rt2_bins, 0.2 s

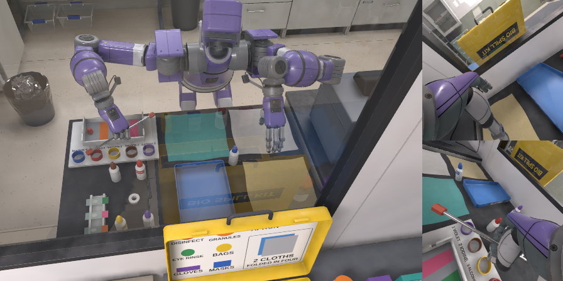R 371 -391 129, -14 -6 -99, 84 52 -15, 0, tips 17 39 105, 18 59 107, 6 44 64, -10 42 57. L 546 88 262, 0 0 -100, -100 0 0, 96, tips 15 12 123, 21 -106 124, 4 -106 125, -13 -107 122. Base. Camera 1295 -255 1169, -63 14 -76, 16 99 5

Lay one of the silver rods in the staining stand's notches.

0 113 123 126 128 132 114 255 128 128 128 128 128 128 128 128 128 128 128 128 128 128 128 128 128 128 0 128 128 128 128 128 128 128 128 128 128 128 128 128 128 128
